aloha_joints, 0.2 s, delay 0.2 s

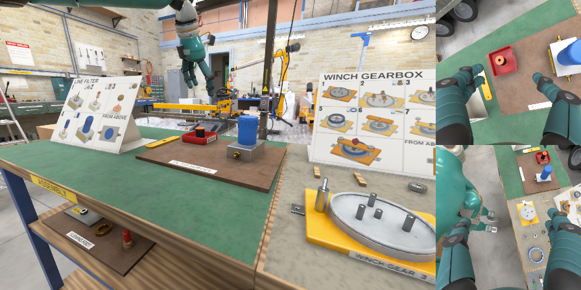R joints 100 55 -18 91 -55 110 -106, 366 -109 467, -10 62 -78, 99 17 1, 126, tips 0 -75 146, 12 74 147, -12 74 147. L joints 77 95 -54 93 -101 77 -76, 536 523 222, 43 25 -87, -4 -96 -29, 83, tips 0 51 145, 12 -50 147, -12 -50 147. Torso joints 469. Base. Head 46 17. Camera 172 67 205, 66 69 -30, 72 -70 0
[1.342, 1.662, -0.949, 1.631, -1.759, 1.348, -1.320, 0.66, 0.000, 0.051, 0.145, 0.012, -0.050, 0.147, -0.012, -0.050, 0.147, 1.752, 0.960, -0.316, 1.589, -0.956, 1.913, -1.856, 1.00, 0.000, -0.075, 0.146, 0.012, 0.074, 0.147, -0.012, 0.074, 0.147, 0.469, 0.000, 0.000, 0.000, 0.801, 0.304]

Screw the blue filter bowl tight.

[1.312, 1.709, -0.941, 1.659, -1.766, 1.295, -1.202, 0.67, 0.000, 0.051, 0.145, 0.012, -0.051, 0.147, -0.012, -0.051, 0.147, 1.752, 0.959, -0.317, 1.588, -0.957, 1.914, -1.856, 1.00, 0.000, -0.075, 0.146, 0.012, 0.074, 0.147, -0.012, 0.074, 0.147, 0.469, 0.000, 0.000, 0.000, 0.799, 0.303]
